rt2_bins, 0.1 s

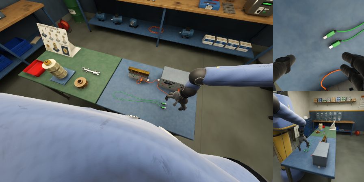R 484 -143 111, 5 0 -100, 38 93 1, 105, tips 0 -64 177, 15 63 178, -15 63 178. Base. Camera 113 23 851, 40 21 -89, 45 -89 0

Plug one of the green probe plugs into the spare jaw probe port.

0 117 130 123 128 131 119 80 128 128 128 128 128 128 128 128 128 128 128 128
